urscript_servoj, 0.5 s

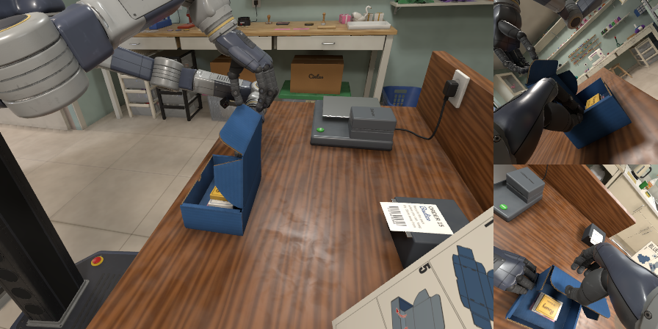R joints 2 98 -77 60 62 -91 63, 606 21 237, -10 1 -99, 98 -14 -10, 32, tips 15 24 124, 21 71 125, 4 71 125, -13 71 122, -28 73 110. L joints 24 65 -70 27 140 -93 -105, 567 85 75, -9 -67 -73, 11 73 -68, 0, tips 14 -40 124, 21 -49 125, 5 -51 124, -13 -51 122, -26 -52 107. Torso joints 482. Base. Camera 649 -550 448, -9 84 -54, 100 7 -4
servoj([0.0358, 1.7081, -1.3515, 1.0427, 1.0845, -1.5894, 1.0952]) # right
rq_move(171) # right
set_thumb([0.015, 0.024, 0.124]) # right
set_index([0.021, 0.071, 0.125]) # right
set_middle([0.004, 0.071, 0.125]) # right
set_ring([-0.013, 0.071, 0.122]) # right
set_little([-0.028, 0.073, 0.110]) # right
servoj([0.4108, 1.1421, -1.2301, 0.4772, 2.4499, -1.6211, -1.8269]) # left
rq_move(255) # left
set_thumb([0.014, -0.040, 0.124]) # left
set_index([0.021, -0.049, 0.125]) # left
set_middle([0.005, -0.051, 0.124]) # left
set_ring([-0.013, -0.051, 0.122]) # left
set_little([-0.026, -0.052, 0.107]) # left
set_torso([0.482])
set_base([0.000, 0.000, 0.0000])

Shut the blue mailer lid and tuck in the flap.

servoj([0.0743, 1.6486, -1.4063, 1.1575, 1.0485, -1.5475, 1.1967]) # right
rq_move(170) # right
set_index([0.021, 0.070, 0.125]) # right
set_little([-0.028, 0.072, 0.109]) # right
servoj([0.3931, 1.1382, -1.2340, 0.4549, 2.4432, -1.6178, -1.8352]) # left
rq_move(254) # left
set_thumb([0.015, -0.044, 0.123]) # left
set_index([0.020, -0.048, 0.125]) # left
set_middle([0.004, -0.049, 0.124]) # left
set_little([-0.025, -0.053, 0.107]) # left
set_torso([0.481])
set_base([0.000, 0.000, -0.0003])
